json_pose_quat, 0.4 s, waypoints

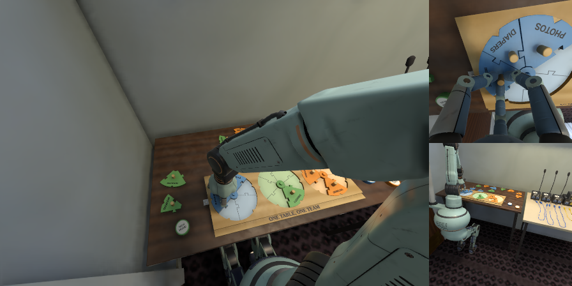R 260 122 816, -1 1 -100, -60 -80 0, 14, tips 0 -14 146, 13 7 146, -14 8 146. Base. Head -13 50. Camera 65 193 1367, 63 -14 -76, -22 -98 0
{"arm": {"position": [0.260, 0.122, 0.816], "rotation": [0.004, -0.949, 0.316, 0.008], "gripper": 0.014, "thumb": [0.000, -0.014, 0.146], "index": [0.013, 0.007, 0.146], "middle": [-0.014, 0.008, 0.146]}, "base": [0.000, 0.000, 0.000], "head": [-0.222, 0.865]}

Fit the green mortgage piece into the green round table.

{"arm": {"position": [0.260, 0.122, 0.819], "gripper": 0.035, "thumb": [0.000, -0.027, 0.146], "index": [0.023, 0.013, 0.146], "middle": [-0.023, 0.013, 0.146]}}
